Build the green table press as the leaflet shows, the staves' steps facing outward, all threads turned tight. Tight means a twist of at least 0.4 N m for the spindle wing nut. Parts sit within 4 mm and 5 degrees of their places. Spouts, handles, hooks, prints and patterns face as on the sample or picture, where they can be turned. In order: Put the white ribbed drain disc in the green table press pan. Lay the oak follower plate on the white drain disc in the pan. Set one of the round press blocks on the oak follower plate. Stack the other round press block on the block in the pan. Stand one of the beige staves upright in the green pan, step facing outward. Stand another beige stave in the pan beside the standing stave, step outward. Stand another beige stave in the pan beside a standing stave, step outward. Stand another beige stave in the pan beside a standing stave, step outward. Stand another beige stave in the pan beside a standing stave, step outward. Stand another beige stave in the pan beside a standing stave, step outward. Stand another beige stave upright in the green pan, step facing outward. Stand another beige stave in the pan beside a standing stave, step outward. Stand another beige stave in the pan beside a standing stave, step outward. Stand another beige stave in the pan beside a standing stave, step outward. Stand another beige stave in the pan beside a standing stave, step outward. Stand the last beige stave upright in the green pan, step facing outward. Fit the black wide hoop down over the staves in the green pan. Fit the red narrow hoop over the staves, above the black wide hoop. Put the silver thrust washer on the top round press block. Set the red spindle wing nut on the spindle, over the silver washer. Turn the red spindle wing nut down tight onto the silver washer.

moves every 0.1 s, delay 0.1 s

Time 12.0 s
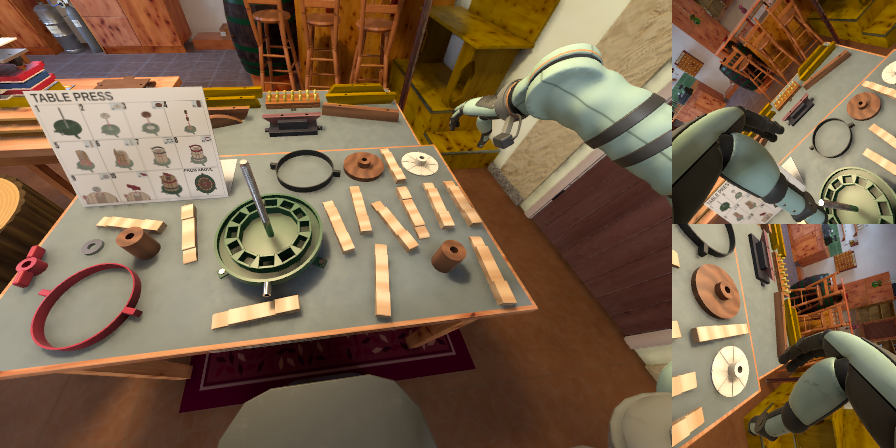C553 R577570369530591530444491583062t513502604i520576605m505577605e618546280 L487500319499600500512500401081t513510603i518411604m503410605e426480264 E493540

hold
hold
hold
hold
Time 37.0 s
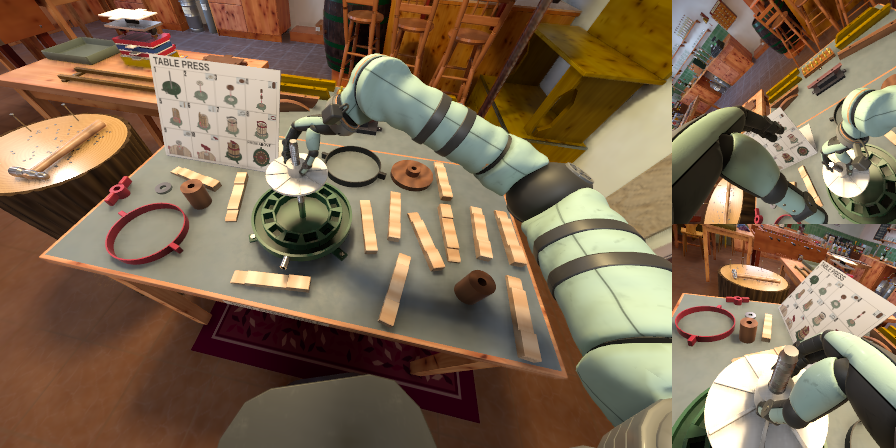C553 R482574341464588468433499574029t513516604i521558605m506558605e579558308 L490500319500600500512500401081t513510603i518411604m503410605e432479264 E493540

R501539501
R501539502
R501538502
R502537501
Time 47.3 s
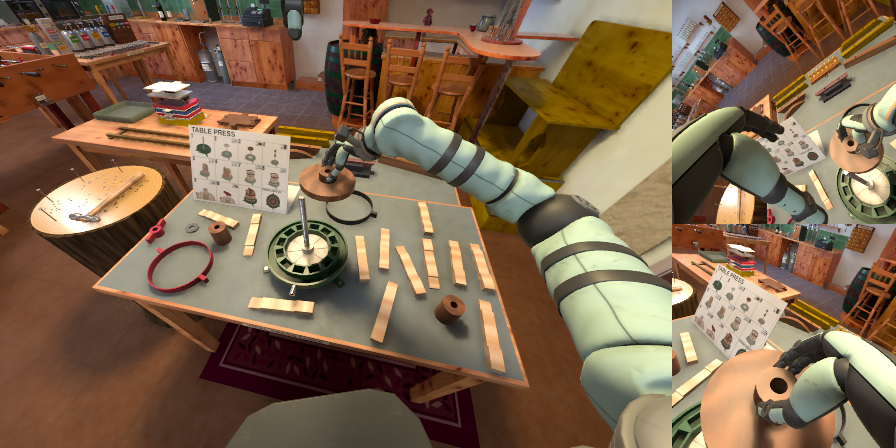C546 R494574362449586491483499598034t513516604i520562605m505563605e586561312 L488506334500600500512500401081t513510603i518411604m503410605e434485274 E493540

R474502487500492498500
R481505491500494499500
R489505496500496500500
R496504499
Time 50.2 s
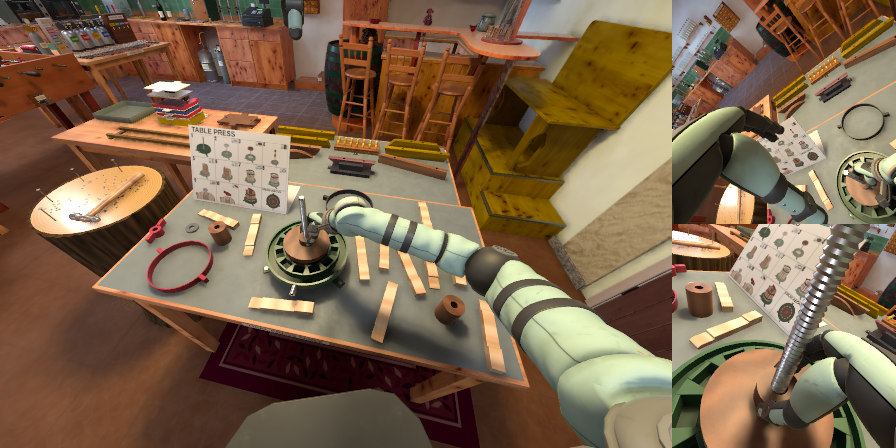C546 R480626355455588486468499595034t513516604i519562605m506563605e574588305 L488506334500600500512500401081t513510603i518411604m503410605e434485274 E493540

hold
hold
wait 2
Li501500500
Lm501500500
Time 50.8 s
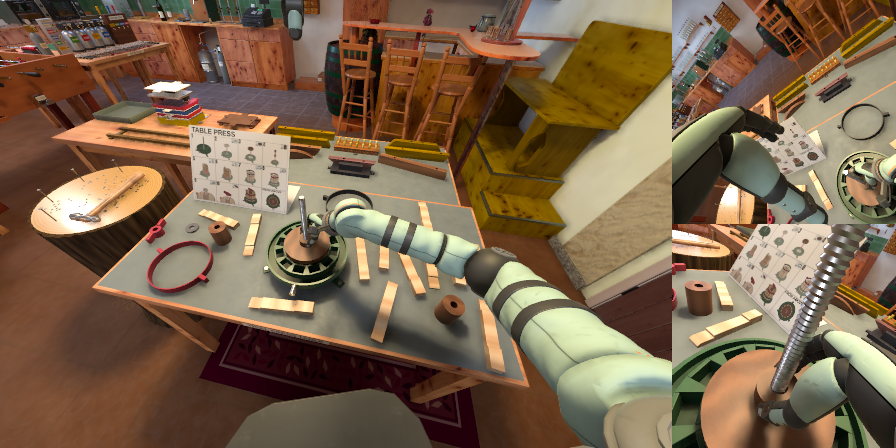C546 R480626356455588486468499595034t513516604i519562605m506563605e574588305 L488506334500600500512500401081t513510603i518411604m504410605e434485274 E493540

Li502500500m502500500
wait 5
Rt501517497i499493499m500491498 Lt500496501i500507501m500505500
R502501502t499500500i500499500m500499500 L501500503
Rt500499500i500501500m500501500 Lt500496501m500505500
Rt500499500i500502500m500502500 L501501503t500497501i500501500m500501500
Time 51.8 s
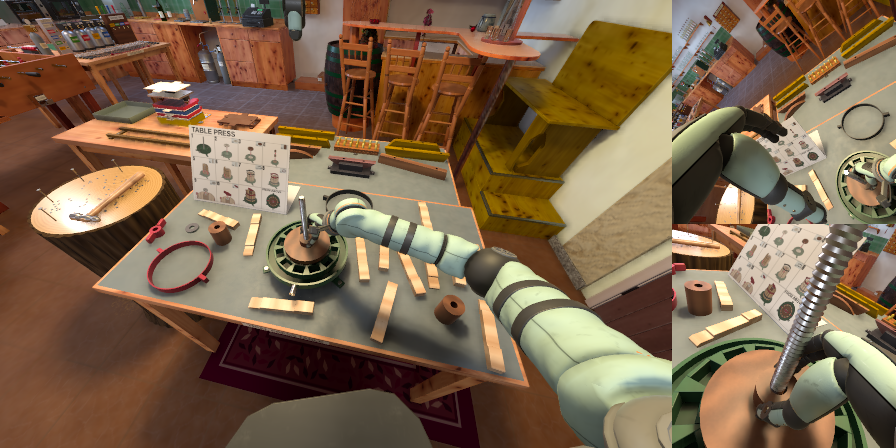C546 R480626356455588486468499595036t513514605i520563605m506563606e574588305 L488506334500600500512500401078t513507604i520418605m505415605e434485274 E493540

R502500502t500499500i500502500m500502500 L498505503500499500500t500489502i500504501m500504501
R503499502t500498500i500503500m500503500 L495511505501498499500t500497500i501500500m500502500
R504497503t500492500i500509500m500508500 L489519508502496497500t500492501i500504500m500505500
R506495504t500491500i500513500m500509500 L482528511502495496500t500483501i499509501m500509500
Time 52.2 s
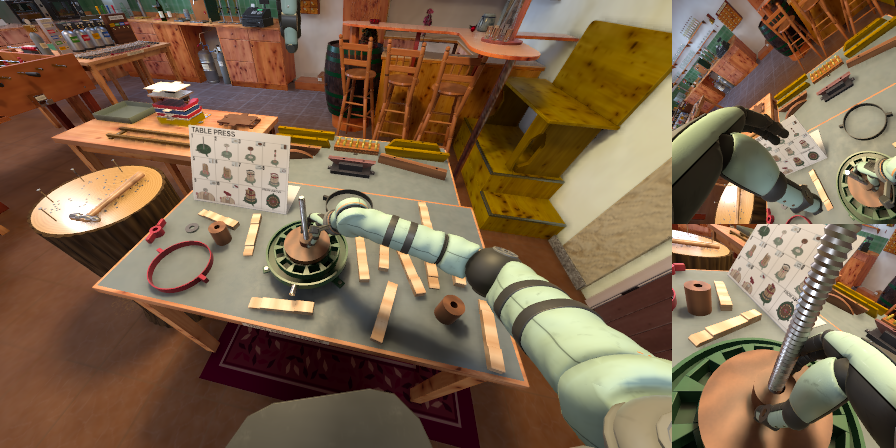C546 R481626356455588486468499595042t513512605i520566605m506566606e575588305 L486509335501600502515501401069t513500606i520420606m505418606e431486274 E493540

R508494504t500494500i500509500 L476536513503493495500t500503499i500498500m500499500
R509493504i500502500m499503500 L473541515504492494500m500497500
R511492504 L472543515504492493500
R515491504500500499500 L472543515503492493500
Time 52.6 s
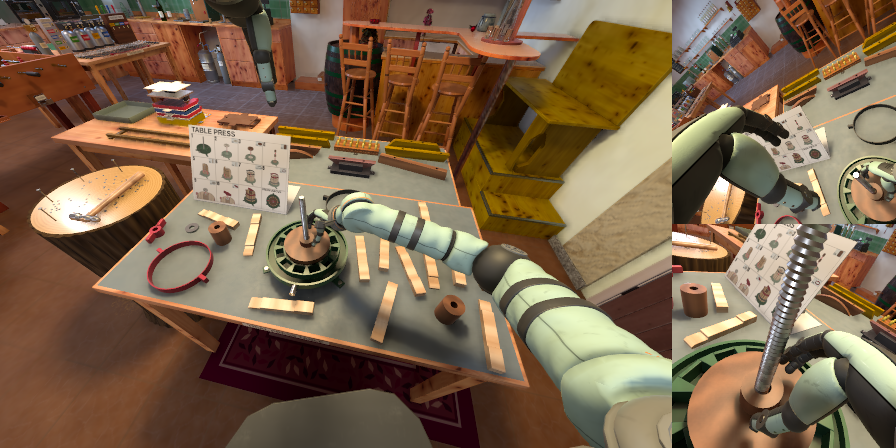C546 R485622357455588486468499595057t513505605i520575605m506574606e577586306 L474526340509599508526505403068t513500605i520419606m505419606e419491275 E493540

R517491503500499499500 L472543515503492494500
R518492503501498499500 L472543515504492494500t500501500
R520495502501498497500 L472543515504492494500
R523496501501497496500 L472543515503491494500
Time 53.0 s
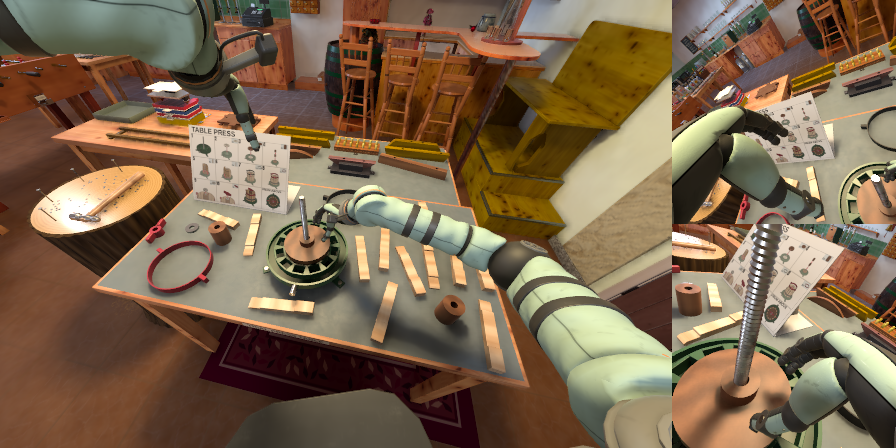C546 R492618357457589486467498594057t513504605i520574605m505574606e583583305 L462545347518597515538508408073t513503604i520418606m505418605e406501276 E493540

R525497500502496495500 L471544515503491494500
R526498499503496495500 L472543515504492494500
R526499497503496494500 L472544515504492494500
R528501496503495493500 L472544515504492494500
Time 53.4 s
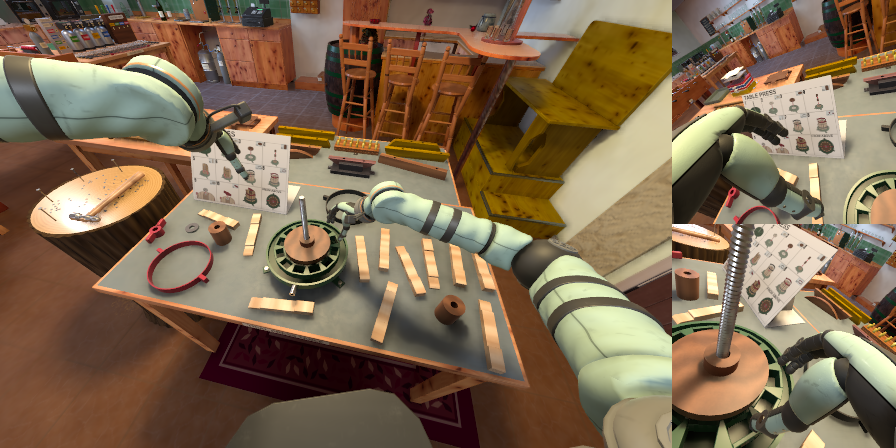C546 R503617357465593488462497592057t513504605i520574605m505574606e592579304 L449564353525594523550508414073t513503605i520418606m505418605e397512277 E493540

R529502496503495493500 L472543515504492494500
R529501496503495493500 L472544515504491494500
R529501496503495493500 L471544514504491494500e484525494
R529502496503495493500 L471544514504492494500e485524495
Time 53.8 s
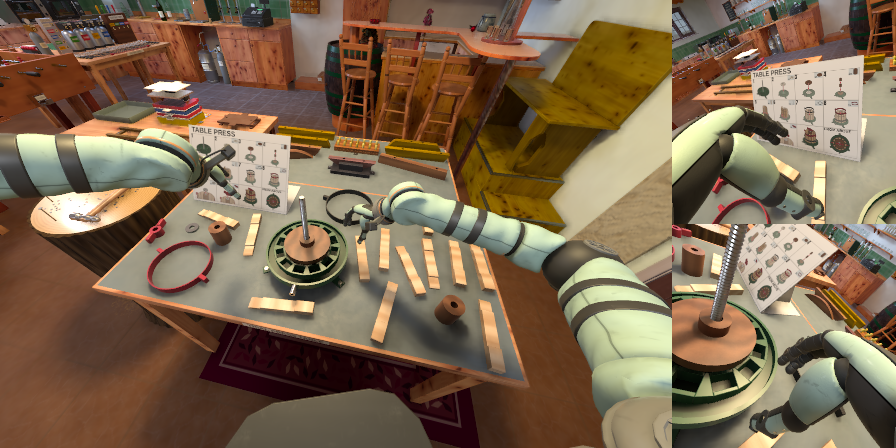C546 R516617354476597491454497589057t513504605i520574605m505574606e601576300 L436584359530590532562507422073t513503605i520418606m505418605e390524277 E493540

R528502496503494493500 L472543515504492494500
R528502496502495493500 L472544515504492494500
R527501497502495493500 L472544515505491494500
R526501497503495493500 L472544514505491494500
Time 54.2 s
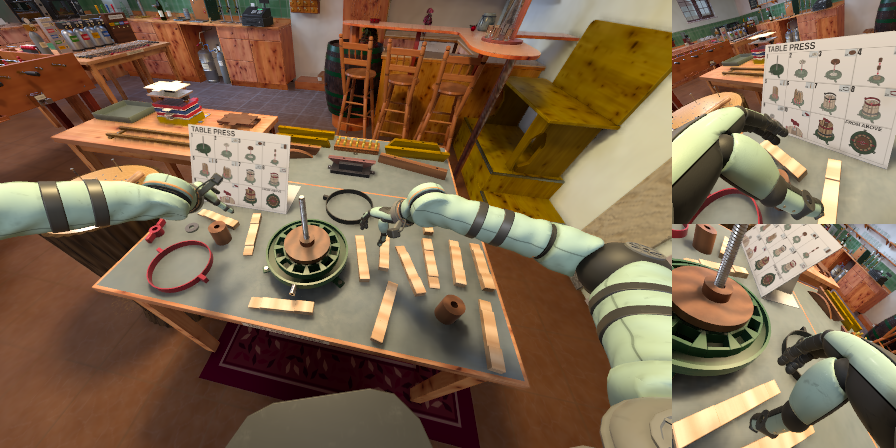C546 R529617352488599495447498585057t513504605i520574605m505574606e609571295 L423603365534584542572505430073t513503605i520418606m505418605e387536278 E493540

R523501497503496494500 L472543514504492494500
R520502497502497495500 L473542514504492494500e495541493
R517502498501497496500 L476538513504492495500e496544490
R513501499501498497500 L479533511503493496500e498540490
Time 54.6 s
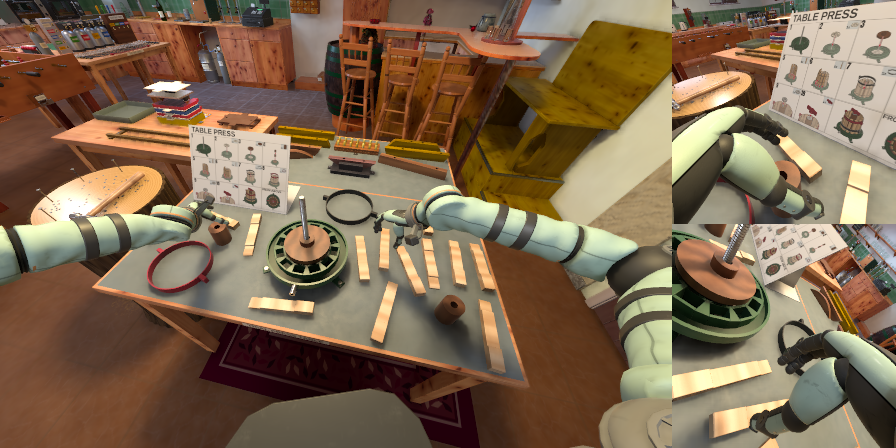C546 R538618350496600499442499582057t513504605i520574605m505574606e614567291 L411622371536578551580502440073t513503605i520418606m505418605e386553278 E493540

R511501500501499498500 L485524509503495497500e499531491
R508502500500499498500 L491514506502497498500e498521491
R505501501500499499500 L496506504501498499500
L500503502
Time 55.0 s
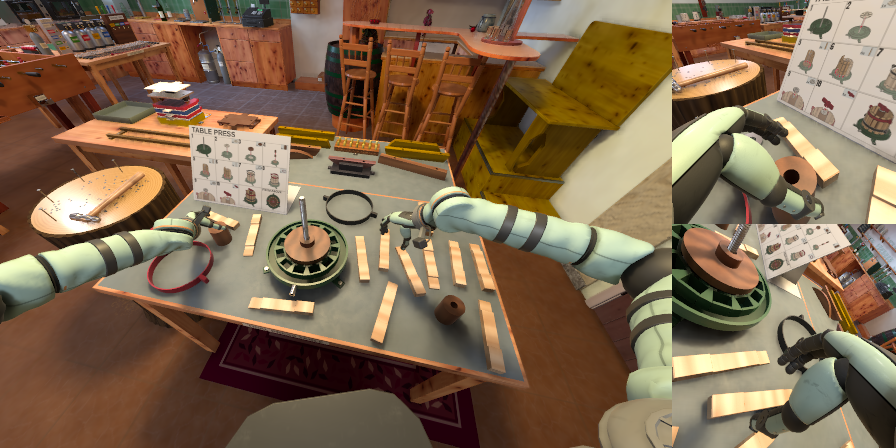C546 R542618349500600500440500580057t513504605i520574605m505574606e617566289 L404631374536575555584500445073t513503605i520418606m505418605e387567276 E493540

hold
hold
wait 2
L502500502
L502500503
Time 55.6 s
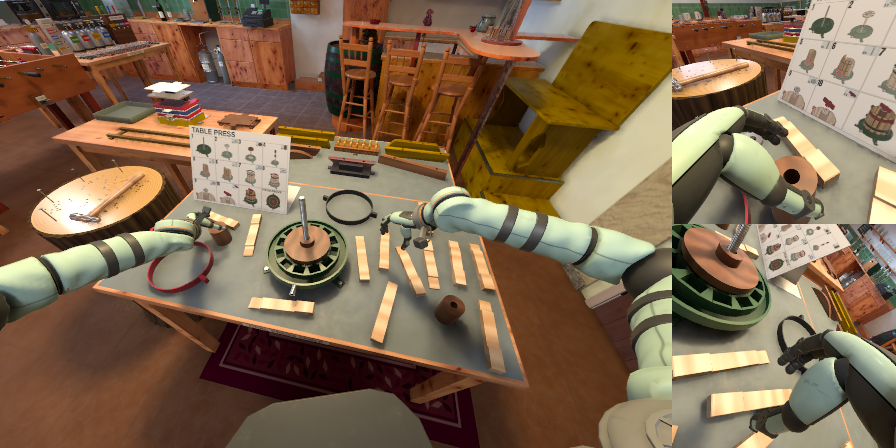C546 R542618349500600500440500580057t513504605i520574605m505574606e617566289 L404631374536575556584500446073t513503605i520418606m505418605e387568276 E493540

hold
hold
hold
L500510500t500495500i500504500m500505500e497509493
L500520499e499519491
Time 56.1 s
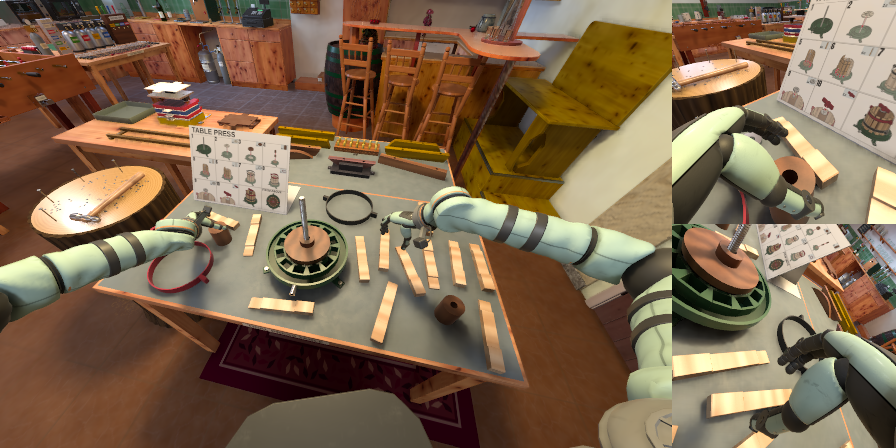C546 R542618349500600500440500580057t513504605i520574605m505574606e617566289 L405631375536575556584500446073t513503605i520418606m505418605e387568276 E493540

L500523499e501519492
L501520500t500496500i500503500m500505500e502517493
L501513501t500496500i500503500m500505500e500513492
L500506501t500496500m500505500e498508493
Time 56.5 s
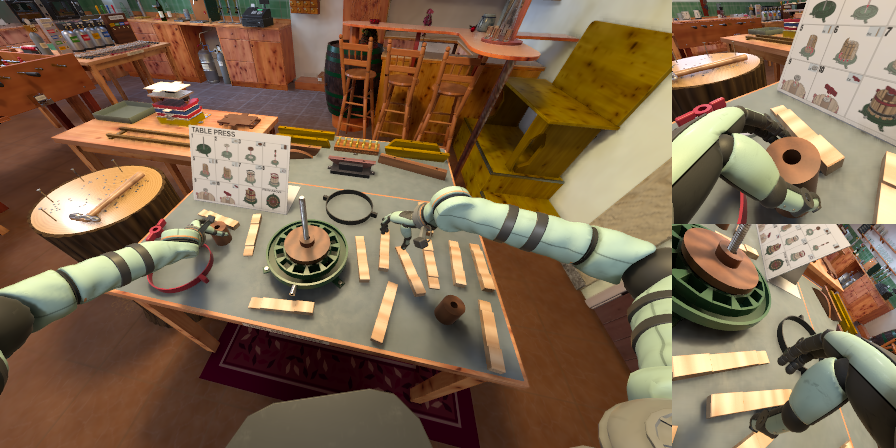C546 R542618349500600500440500580057t513504605i520574605m505574606e617565289 L405640374536575556584500446063t513498605i520422606m505423605e390576275 E493540

R502501501 Lt500496500i500503500m500505500
Lt500496500i500503500m500505500
Lt500496500i500503500m500505500
Lt500496500i500503500m500502500
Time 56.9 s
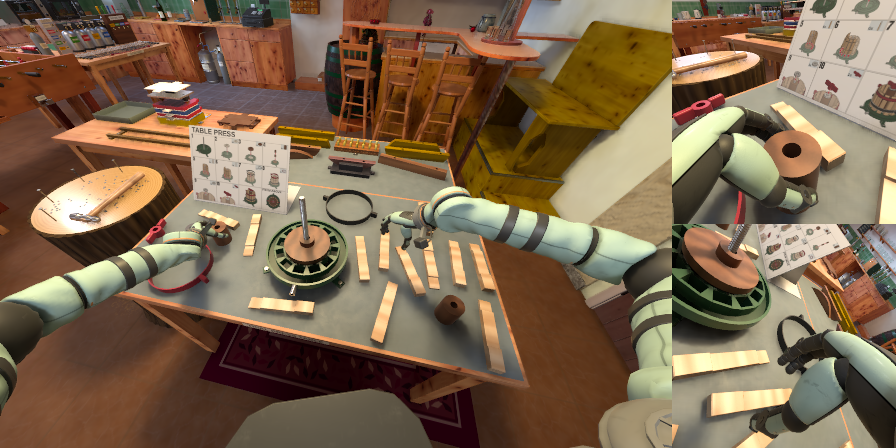C546 R542618349500600500440500580057t513504605i520574605m505574606e617565289 L404641374536574556584500446054t513494605i520426606m505429606e390578274 E493540

Lt500501500i500503500m500500499
Li500503500m500499500
L501501501500500499500i500504500
L501499501
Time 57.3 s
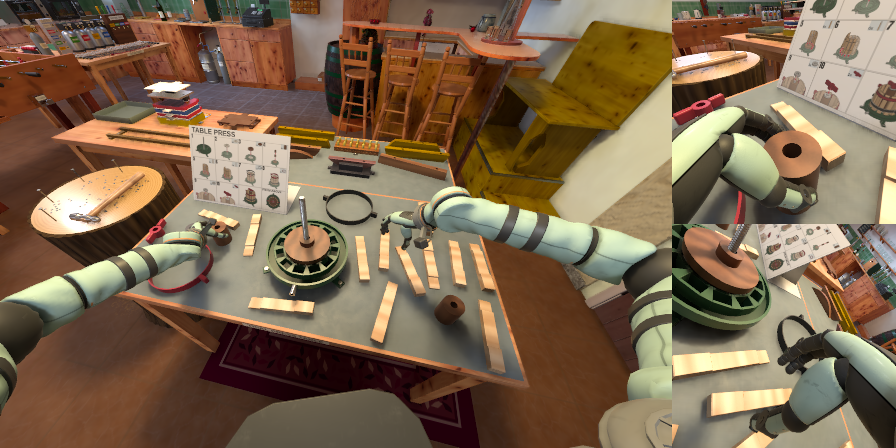C546 R542618349500600500440500580057t513504605i520574605m505574606e617565289 L404641374536574556584500446052t513494605i520430606m505429605e390578274 E493540

L501495500i500504500
L502489500500501500500i500505500
L505484500
L511478499500502500500t500495500i500502499m500503499
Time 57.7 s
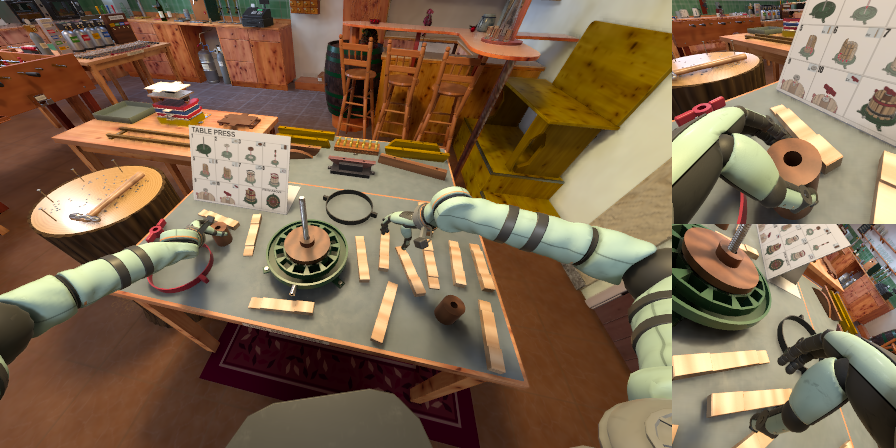C546 R542618349500600500440500580057t513504605i520574605m505574606e617565289 L405638373537574556584499445051t513495605i520434606m505429606e389577274 E493540

L517472498500504500500t501482498i499506498m500508498
L524468496500505499500t502471495i499512497m500514497
L530466495499506499500t502470492i499515497m500516496e489477496
L534465494499508499500t499504501i501499501m500499501e490476497
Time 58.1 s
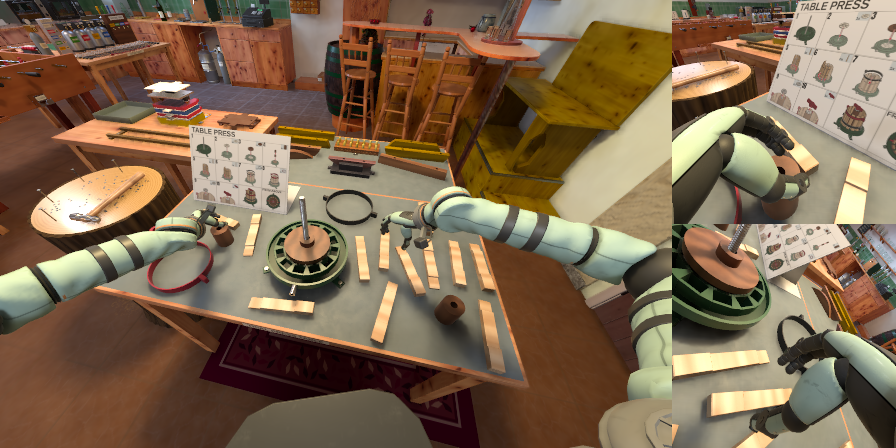C546 R542618349500600500440500580057t513504605i520574605m505574606e617565289 L414625371541574554580499440022t514475602i519443604m505439603e385571272 E493540

L536465493499509499500t498508503i501499502m500499502e492479497
L537466493500509499500t498508504i501498502m500500503e494480498
L537466494500509499500m500503501
L537466494499510500500t500496500i500504500m500504500
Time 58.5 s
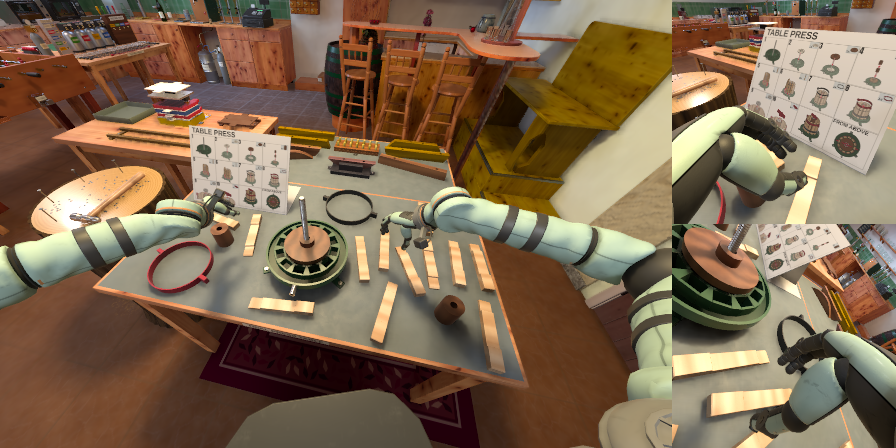C546 R542618349500600500440500580057t513504605i520574605m505574606e617566289 L429609368548573548572498430022t513477604i520444605m505441605e384562274 E493540

L537466494499510500500t500496500i500504500m500505500
L536465494500510500500i500504500
L536464495500511500500t500497500i500504500m500504500
L535465495500511499500t500497500i500504500m500505500e501478503
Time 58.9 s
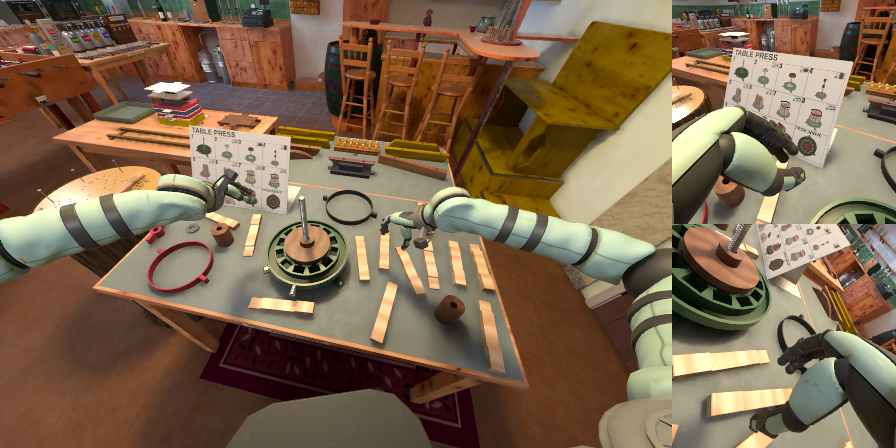C546 R542618349500600500440500580057t513504605i520574605m505574606e617566289 L445593364555574540560498420013t513473604i520449605m505446605e385555277 E493540

L536465495500511499500i500504500m500505500
L537466494500511500500t500497500i500505500m500505500
L538469493500511501500t500497500i500505500m500505500
L538477492500510501500i500505500m500505500
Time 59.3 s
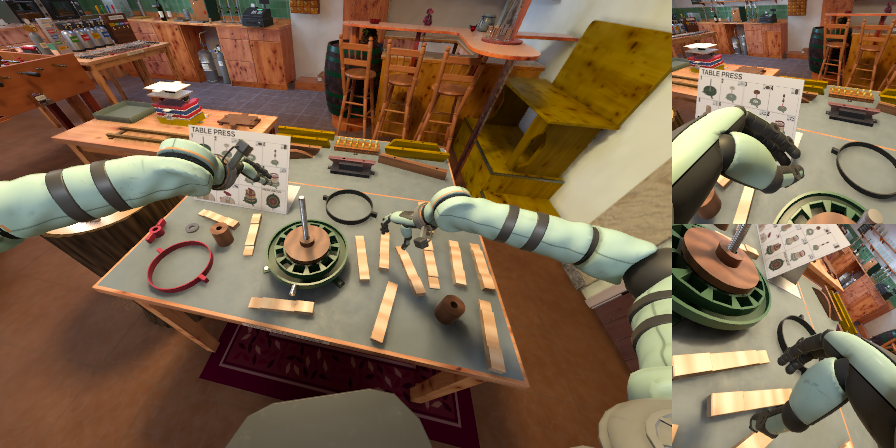C546 R542618349500600500440500580057t513504605i520574605m505574606e617565289 L462577360561573530546498411005t513470604i520453605m505452605e389546281 E493540

L537485492501510500500t500497500i500504500m500505500
L532493493501509500500t500497501m500504500
L524500495500506500500t500497501m500503500
L515503497500503500500t500496500
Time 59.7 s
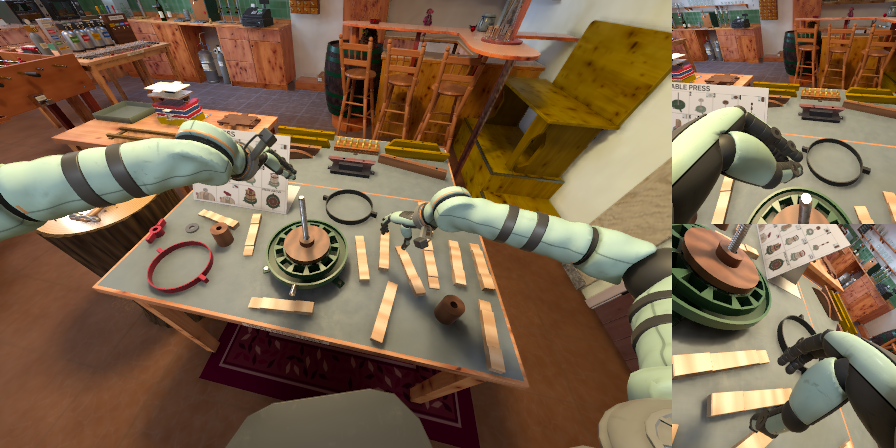C546 R542618349500600500440500580057t513504605i520574605m505574606e617565289 L476572356564574522534500406000t513467605i520457606m505457605e395543287 E493540

L508505499500502500500t501491496i498505498m500505497
Lt501482492i497509496m499508495
Lt502479490i496511495m499510494
Lt501487495i498507497m499506497
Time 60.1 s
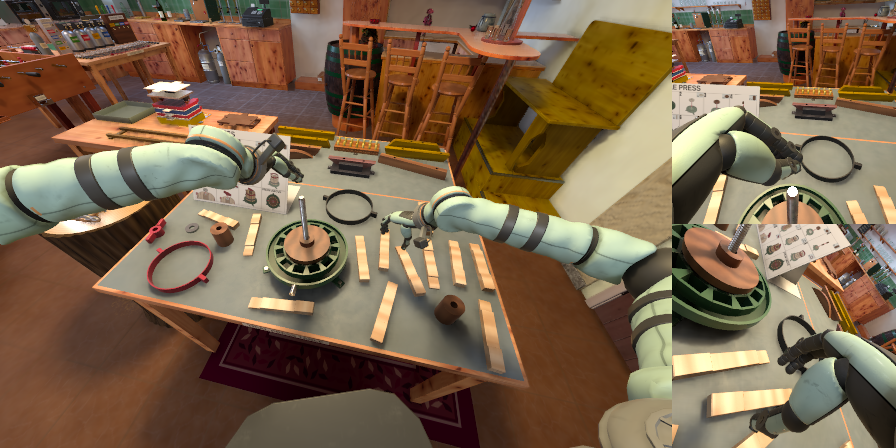C546 R542618349500600500440500580057t513504605i520574605m505574606e617565289 L479573355564574521531500405000t513463604i520459605m505459604e396544288 E493540

Lt501497499i500503499m501501500
L501501502t501501500i501501500m501499501
L496505503500499500500t500510502i502491503m501490503
L490509504500497500500t499527502i502474503m501476503
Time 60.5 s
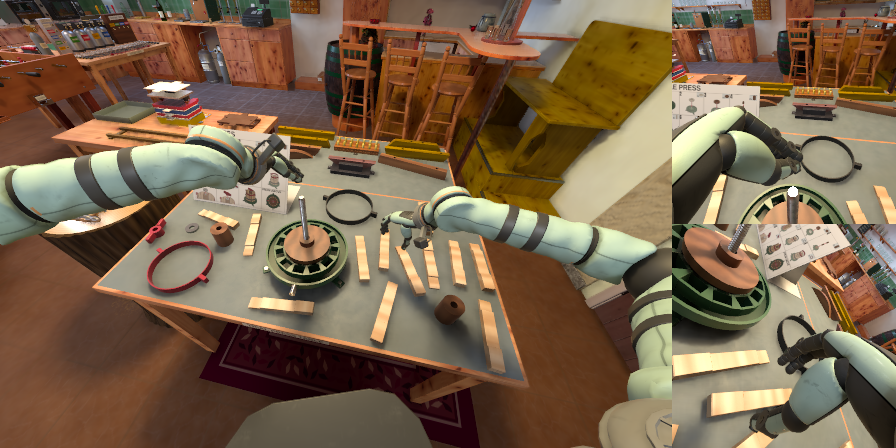C546 R542618349500600500440500580057t513504605i520574605m505574606e617565289 L479573355564574521532500405000t513464604i520458606m505459605e396544288 E493540

L482515506500495501500t499538501i501464501m500461501e486503488
L475522508500493501500t500533499i501467499m500468499
L468528509500491500500i499480497m500479497
L462532510500489500500t501508499i498490497m500492498
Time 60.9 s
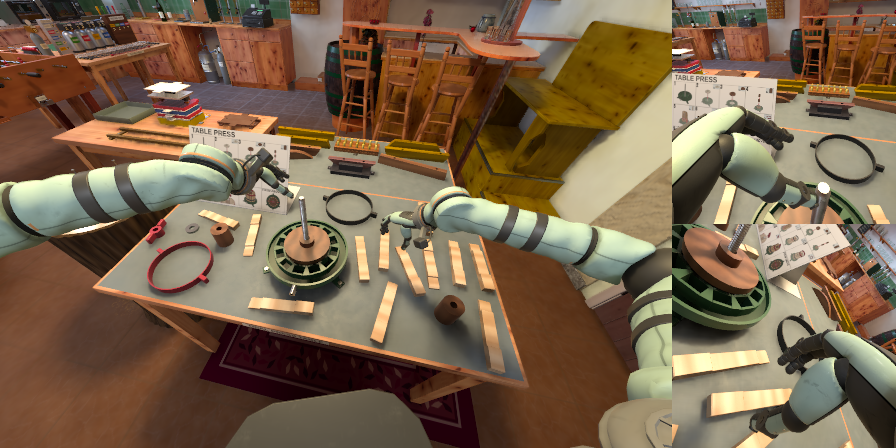C546 R542618349500600500440500580057t513504605i520574605m505574606e617566289 L469581358562574527540500408063t512499606i522425608m505423607e393547285 E493540

L460533511500489500500i499495498
L461533511500489500500i499495498
L461533510500489501500i500496498e486512483
L460533510500489501500i500496498e487512483
